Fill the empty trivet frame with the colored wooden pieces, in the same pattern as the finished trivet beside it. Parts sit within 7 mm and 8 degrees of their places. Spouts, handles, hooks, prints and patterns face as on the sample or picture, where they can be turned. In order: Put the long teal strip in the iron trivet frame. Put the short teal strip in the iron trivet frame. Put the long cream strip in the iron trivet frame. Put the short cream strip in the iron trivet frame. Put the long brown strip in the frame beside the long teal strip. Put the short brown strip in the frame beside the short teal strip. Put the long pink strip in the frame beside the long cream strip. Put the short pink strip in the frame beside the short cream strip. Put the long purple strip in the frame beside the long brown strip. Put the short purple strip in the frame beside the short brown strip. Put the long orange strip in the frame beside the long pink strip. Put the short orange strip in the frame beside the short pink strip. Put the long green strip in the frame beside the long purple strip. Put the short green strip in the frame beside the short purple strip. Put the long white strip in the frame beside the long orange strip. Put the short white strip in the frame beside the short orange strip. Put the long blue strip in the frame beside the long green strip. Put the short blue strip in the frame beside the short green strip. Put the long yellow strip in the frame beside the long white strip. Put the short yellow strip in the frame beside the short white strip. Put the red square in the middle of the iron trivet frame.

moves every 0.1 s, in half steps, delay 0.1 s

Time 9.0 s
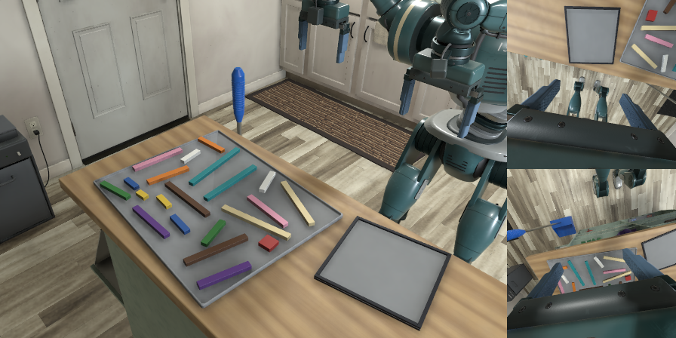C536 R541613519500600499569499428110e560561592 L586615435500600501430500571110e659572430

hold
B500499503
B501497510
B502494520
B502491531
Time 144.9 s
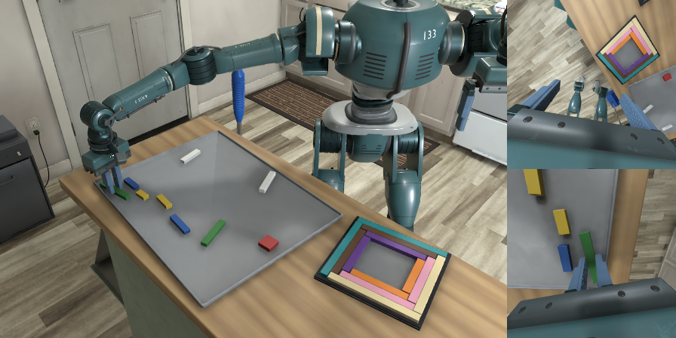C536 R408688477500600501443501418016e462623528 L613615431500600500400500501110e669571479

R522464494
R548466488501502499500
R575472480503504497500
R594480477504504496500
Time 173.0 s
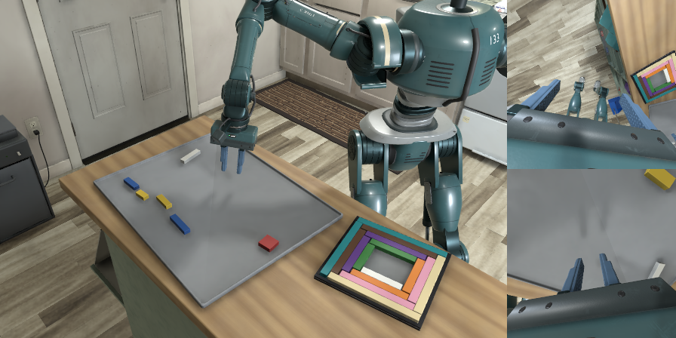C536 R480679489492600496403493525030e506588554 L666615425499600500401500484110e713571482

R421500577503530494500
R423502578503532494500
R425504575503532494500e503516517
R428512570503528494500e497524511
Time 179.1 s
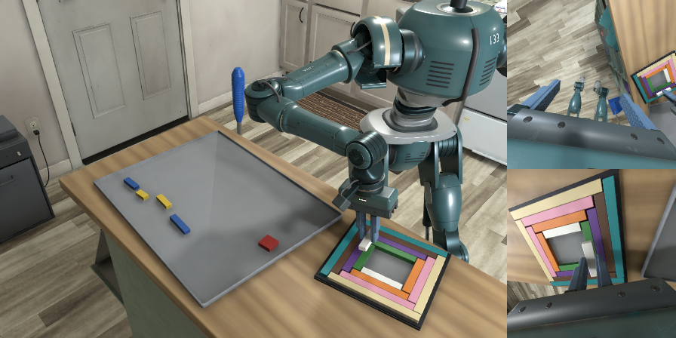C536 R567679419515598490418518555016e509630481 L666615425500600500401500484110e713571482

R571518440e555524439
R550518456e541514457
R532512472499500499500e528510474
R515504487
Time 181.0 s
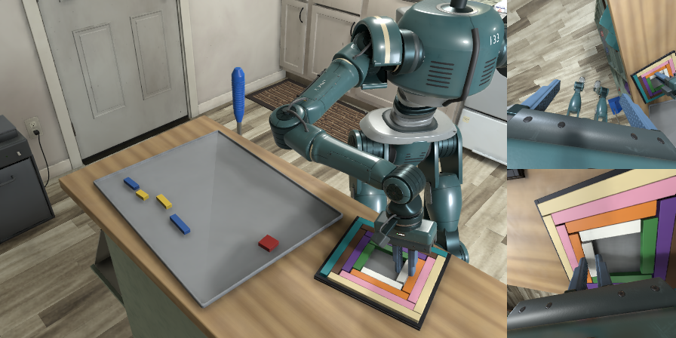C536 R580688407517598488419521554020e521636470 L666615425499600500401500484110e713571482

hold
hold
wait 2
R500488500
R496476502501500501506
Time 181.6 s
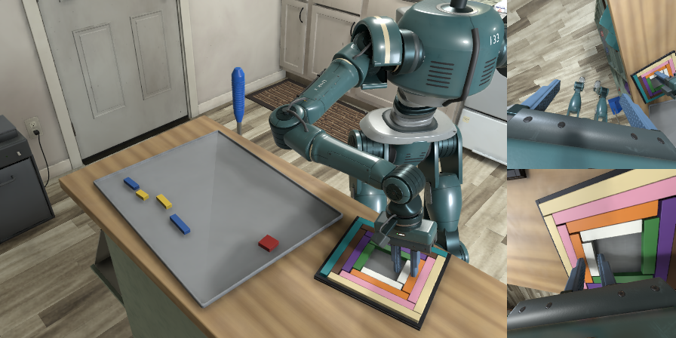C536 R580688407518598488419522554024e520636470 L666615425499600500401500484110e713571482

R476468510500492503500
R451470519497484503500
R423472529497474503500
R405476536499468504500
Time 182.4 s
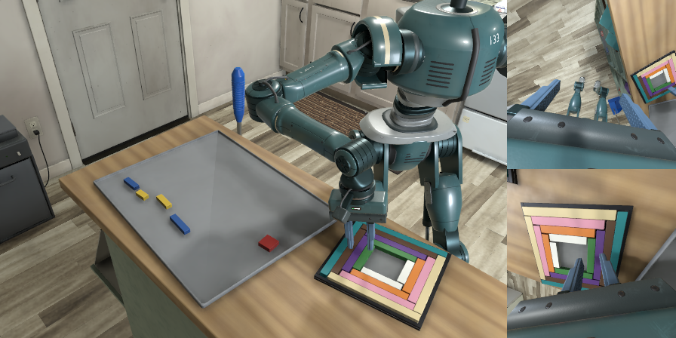C536 R551679418516598491404518523030e503625490 L666615425499600500401500484110e713571482

R396500539499464507500
R396500539499464507500
R395502538499466507500
R393502539502466507500
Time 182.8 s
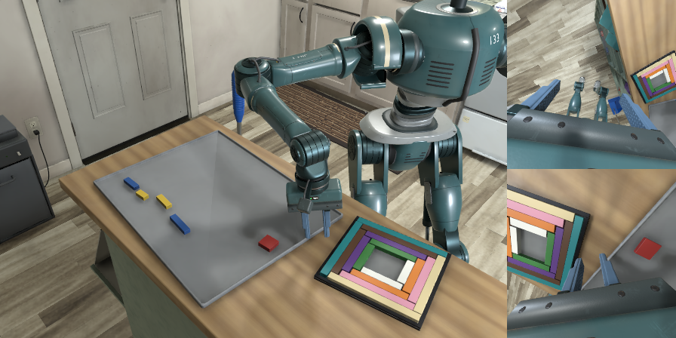C536 R529679427513599493401513498030e497617504 L666615425499600500401500484110e713571482

R393500539502464507500
R395500541500464508500
R396500539500464508500
R396500539500464508500
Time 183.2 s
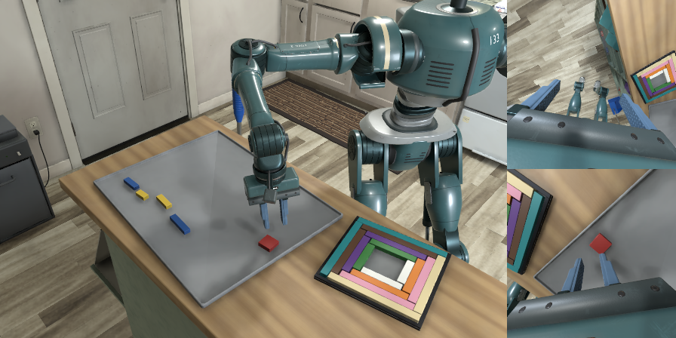C536 R506679436509600496404508472030e495610513 L666615425499600500401500484110e713571482

R395500538500464508500
R395500538502466510500
R402500536502468510500
R414500532503472508500e499500513
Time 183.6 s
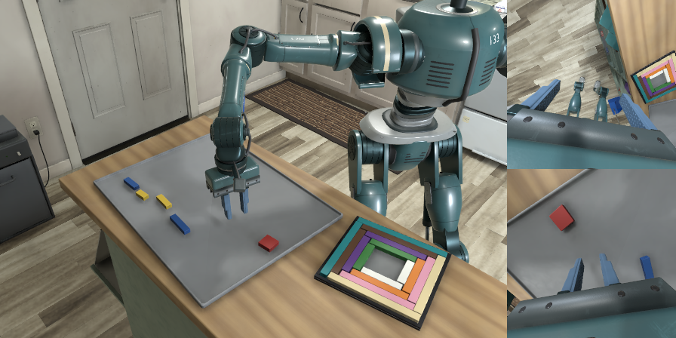C536 R484679444503600499414502449030e495605517 L666615425499600500401500484110e713571482

R437500523503478506500
R461502512502486504500
R482502507500494503500
R494500503
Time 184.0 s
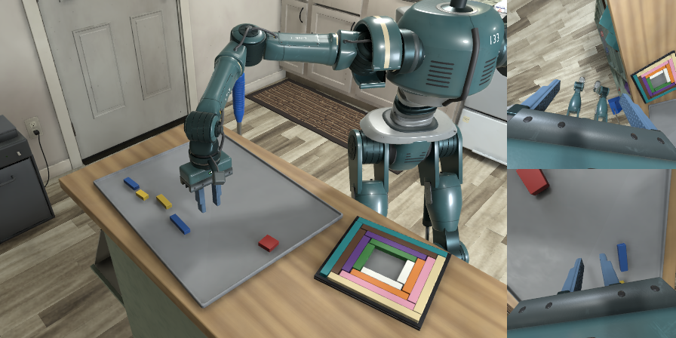C536 R472679449500600500422500438030e495606518 L666615425500600500401500484110e713571482

hold
hold
hold
B501495500
B502487500
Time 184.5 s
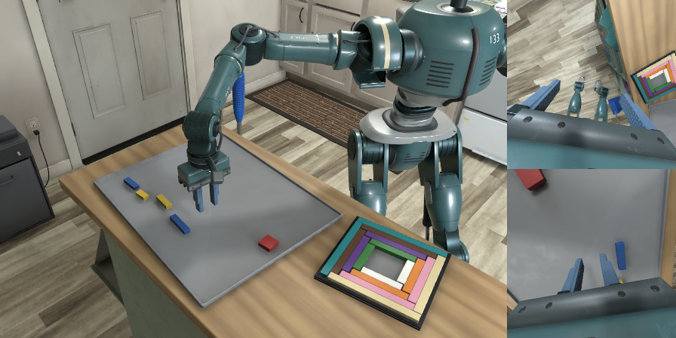C536 R472679449500600500422500438030e495606518 L666615425499600500401500484110e713571482

B503478500
B504473500
B504471500
B504474500
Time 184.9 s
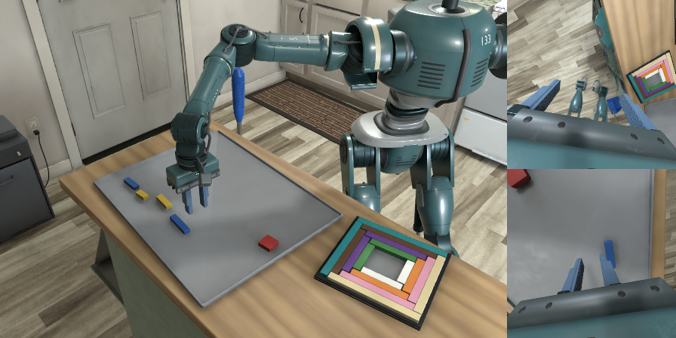C536 R462679446500600500422500438030e484606515 L657615422499600500401500484110e702571479

B503480500
B502488500
hold
hold
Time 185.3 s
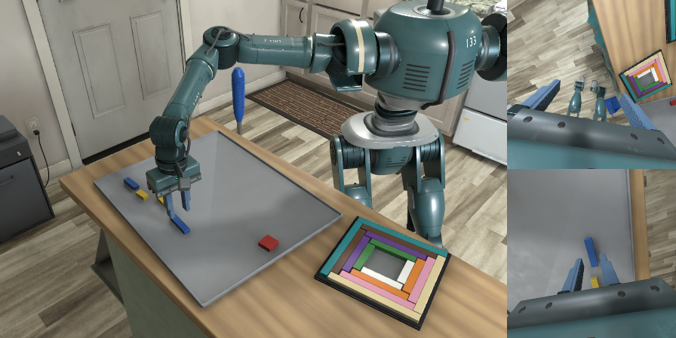C536 R455679444500600500422500438030e479606513 L649615419500600500401500484110e696571477

hold
hold
hold
hold
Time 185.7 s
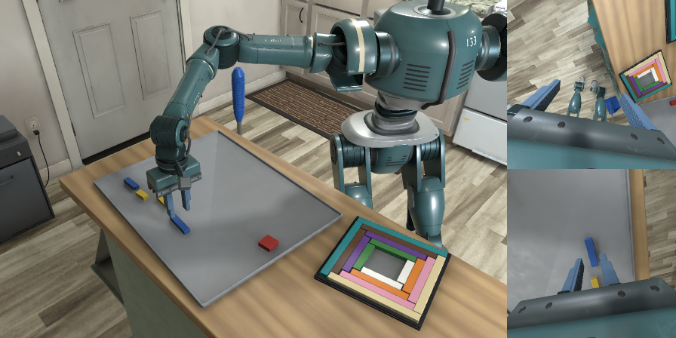C536 R455679444500600500422500438030e479606513 L650615420500600500401500484110e697571477

hold
R499516501
R497530506
R499524504
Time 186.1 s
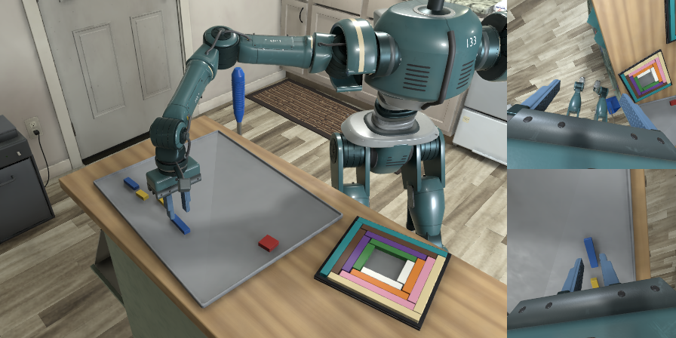C536 R455682444500600500422500438030e479606513 L650615420499600500401500484110e697571477

hold
hold
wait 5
R499512499
R499524499
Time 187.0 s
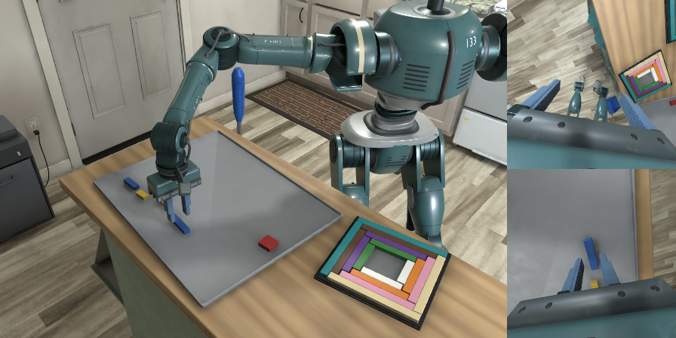C536 R455683445499600500422500438030e479606512 L650615420499600500401500484110e697571477

R500528500
R499522501
hold
R500504500
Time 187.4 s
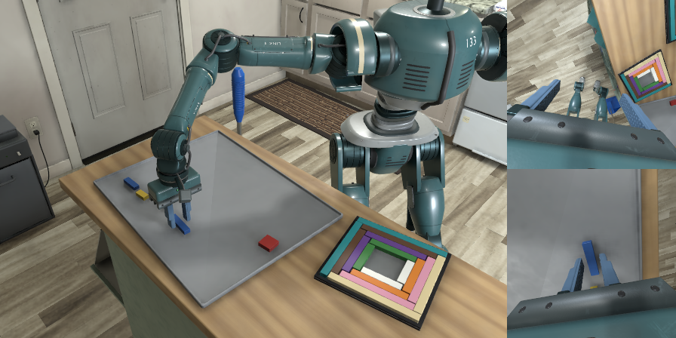C536 R455688445500600500422500438030e479607511 L650615420499600500401500484110e697571477

hold
R500500500500500500480
hold
hold
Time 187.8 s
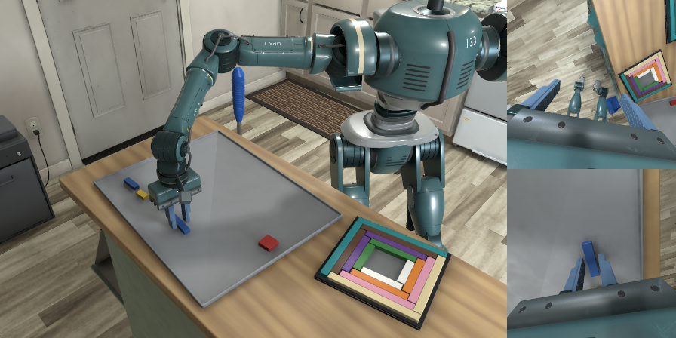C536 R455689445500600500422500438017e479607511 L650615420499600500401500484110e697571477

hold
hold
R500500500500500500494
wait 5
R501500499
hold
R501500499
hold
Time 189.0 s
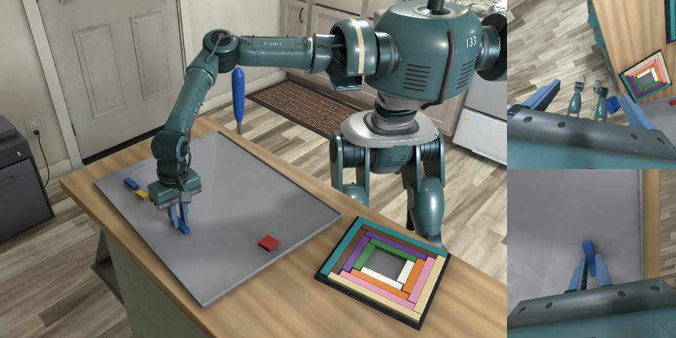C536 R455689444500600500422500438016e479607511 L650615420500600500401500484110e697571477

hold
R500480500
R504462498
R523458497501498499500
R548464490503496497500
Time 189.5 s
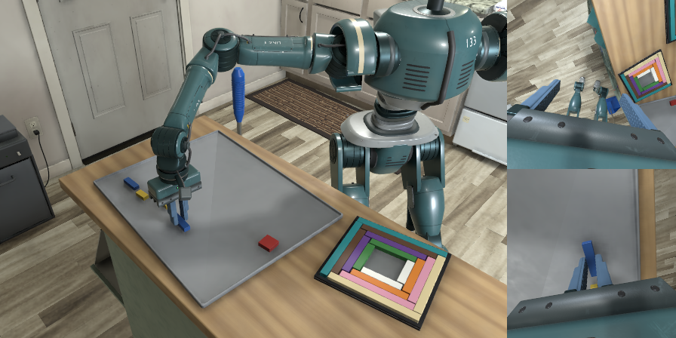C536 R456684444500600500422500438016e479606513 L650615420500600500401500484110e697571477

R576476484503494497500
R596486481506494497500
R606494479507492496500
R604498478504492496500
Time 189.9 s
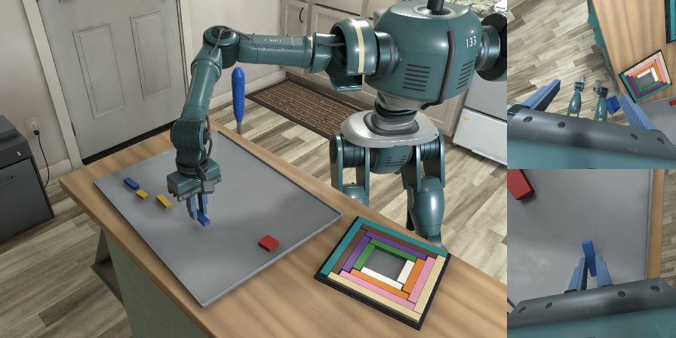C536 R473679441502600503425503434016e479607511 L650615420500600500401500484110e697571477

R604500478504492496500
R604500478504492496500
R604500478506492494500
R604500478506492494500
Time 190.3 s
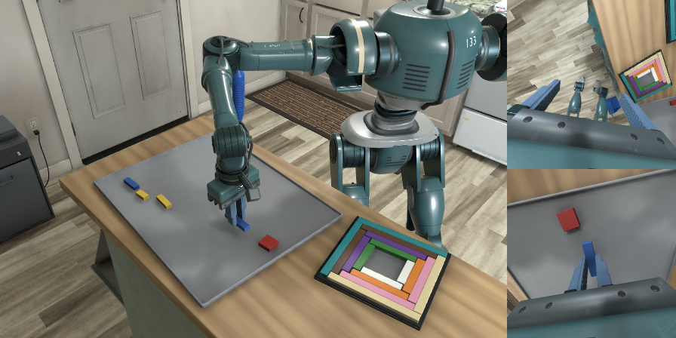C536 R495679436504600507429508430016e480612504 L650615420500600500401500484110e697571477

R606500479504494496500
R603500479504494496500
R603500479504492496500e523536439
R604500478504492496500
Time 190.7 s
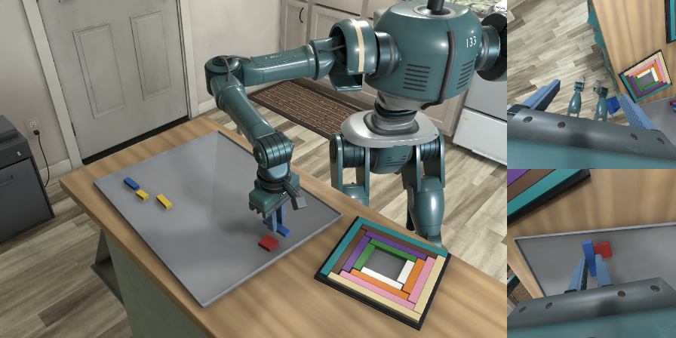C536 R518679431507599511433513427016e483621492 L650615420500600500401500484110e697571477

R603498476504492496500
R604500478506492494500
R604500478504492496500
R604500478504492496500
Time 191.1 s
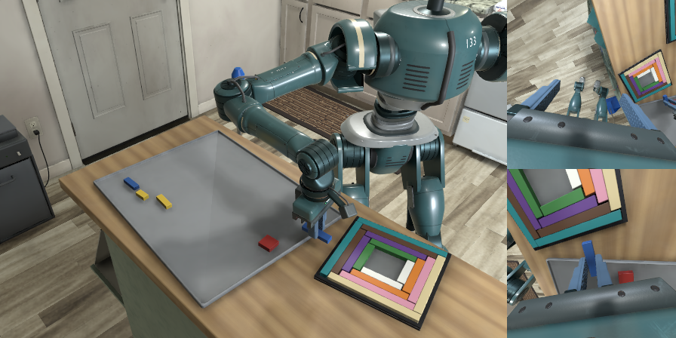C536 R540679426509598515438517423016e492629477 L650615420500600500401500484110e697571477

R604500478503492494500
R601502478503494494500
R593510481504494496500
R583518483504494496500
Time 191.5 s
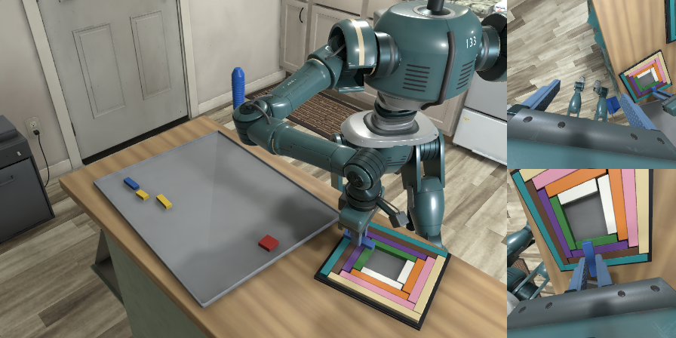C536 R562679421512598518443521421016e505634463 L650615420500600500401500484110e697571477

R562518487501496496500
R539512491500498497500
R518506495
hold
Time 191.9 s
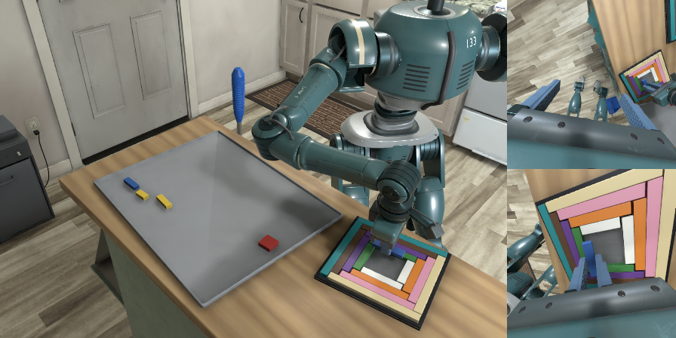C536 R574682418513597520446524420016e512637459 L650615420500600500401500484110e697571477

hold
hold
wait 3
R501510501
R501520501499498501500
